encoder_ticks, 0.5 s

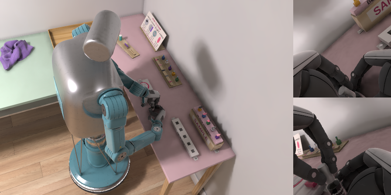R joints -3 13 -15 88 89 -43 -15, 371 -41 818, -13 92 -38, 99 14 0, 20, tips 16 28 124, 24 62 126, 7 63 125. L joints 28 4 -70 106 -16 -97 72, 369 -36 863, 7 -2 -100, -99 -8 -7, 6, tips 15 -34 124, 24 -55 126, 6 -57 125. Torso joints 365. Base. Camera -157 -846 2213, 30 51 -80, 91 -40 9
2011,2192,1881,3047,3057,1554,1882,20,16,28,124,24,62,126,7,63,125,2361,2097,1247,3249,1862,945,2872,6,15,-34,124,24,-55,126,6,-57,125,365,0,0,2048

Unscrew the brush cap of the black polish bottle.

2011,2191,1880,3045,3055,1555,1881,5,19,47,118,22,51,122,6,55,122,2381,2054,1224,3199,1840,860,2971,9,15,-33,124,24,-56,126,7,-59,125,365,0,0,2048
